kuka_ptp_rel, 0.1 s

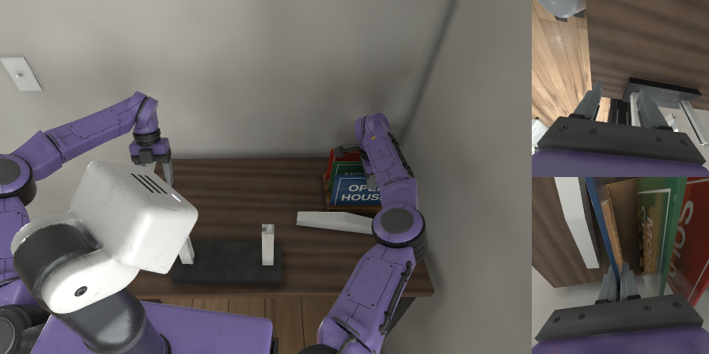R joints 102 33 63 46 70 100 -119, 664 -394 131, 3 -18 -98, 99 15 0, 9. L joints 112 33 61 71 88 118 0, 543 212 181, -33 -8 -94, 15 -99 4, 60. Torso joints 713. Base. Camera -64 -187 939, 66 10 -75, 14 -99 -1

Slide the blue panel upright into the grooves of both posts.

R: PTP_REL {A1 1.49, A2 0.13, A3 -0.39, A4 0.62, A5 -0.19, A6 1.37, A7 -0.49}
R: GRIP(0.9)
L: PTP_REL {A1 0.03, A2 0.08, A3 0.01, A4 0.11, A5 -0.01, A6 -0.02, A7 0.04}
